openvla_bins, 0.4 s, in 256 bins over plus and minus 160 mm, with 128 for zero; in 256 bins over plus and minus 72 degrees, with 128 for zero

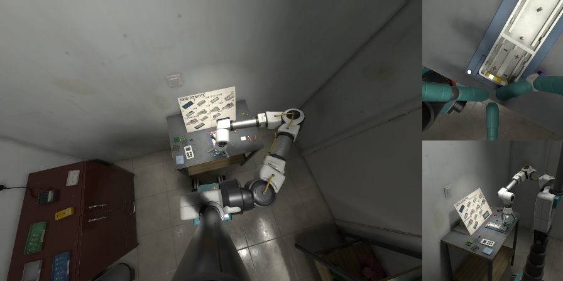R 64 89 1066, 0 36 93, 97 -22 9, 10, tips 0 -12 168, 10 5 168, -10 5 167. Base. Camera 1072, 0 -36 -93

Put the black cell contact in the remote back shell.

128 126 123 128 128 128 15 128 128 128 128 128 128 128 128 128 128 128 128
